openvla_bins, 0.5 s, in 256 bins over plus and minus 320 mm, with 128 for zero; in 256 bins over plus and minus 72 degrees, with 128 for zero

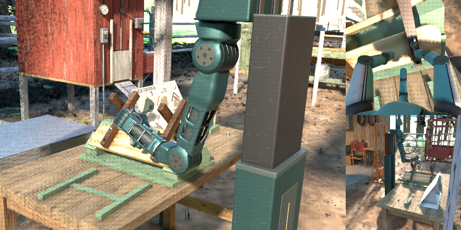R -98 96 1620, 36 56 75, 24 72 -65, 51, tips 0 -31 152, 33 19 154, -27 16 152. Base. Camera 641, 4 -97 -25

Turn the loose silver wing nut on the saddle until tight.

136 125 136 125 123 121 79 128 128 128 127 128 128 128 128 128 128 128 128
